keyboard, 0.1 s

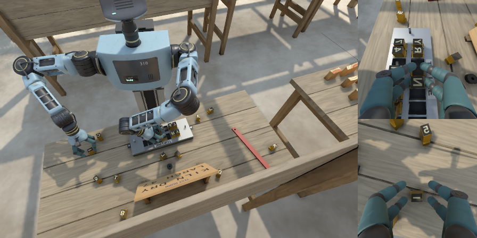R -487 863 373, 19 94 -29, -83 0 -56, 42, tips 19 -29 131, 19 29 131, -19 29 131, -19 -29 131. L -111 857 458, 62 75 20, 31 0 -95, 6, tips 19 13 128, 19 -10 127, -19 -19 131, -19 20 131. Base. Camera 1791, -1 84 55, 100 1 0

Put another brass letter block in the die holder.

R> f7 w1 x8 thumb 0 6 0 index 0 -6 0 middle 0 -6 0 ring 0 6 0 L> f3 x1
